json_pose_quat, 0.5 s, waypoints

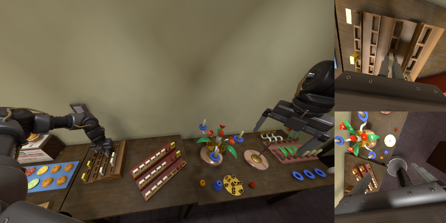R 450 -290 467, 0 0 -100, -59 -80 0, 110. L 444 501 96, 0 0 -100, 36 -93 0, 10. Camera 134 19 773, 76 17 -62, 22 -97 0
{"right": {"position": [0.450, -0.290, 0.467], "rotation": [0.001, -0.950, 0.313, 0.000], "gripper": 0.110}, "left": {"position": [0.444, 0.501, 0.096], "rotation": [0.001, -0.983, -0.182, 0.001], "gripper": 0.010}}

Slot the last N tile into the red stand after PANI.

{"left": {"position": [0.444, 0.496, 0.194], "gripper": 0.000}}
